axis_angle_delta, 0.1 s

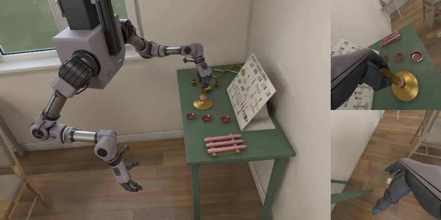R 242 -297 70, 36 55 -75, 26 -83 -49, 96, tips 15 -12 123, 26 105 124, 5 106 125, -16 106 122, -40 102 103. L 432 375 150, 0 1 -100, -63 78 1, 20, tips 16 -29 124, 22 -65 125, 5 -64 125, -12 -42 57, -27 -39 52. Base. Camera 661 -943 1033, -28 73 -62, 96 27 -10

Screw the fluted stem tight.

right position: 0.0 0.0 0.0; thumb: 0.0 0.0 0.0; index: 0.0 0.0 0.0; ring: 0.0 0.0 0.0
left position: 0.1 0.0 0.0; rotation: -0.02 0.01 -1.00 24.9; gripper: 0.5; thumb: 0.0 -1.0 -0.3; index: 0.0 0.5 -0.2; middle: 0.0 0.4 -0.2; ring: 0.0 0.0 0.0; little: 0.0 -0.1 -0.1
base: 0.0 0.0 0.0
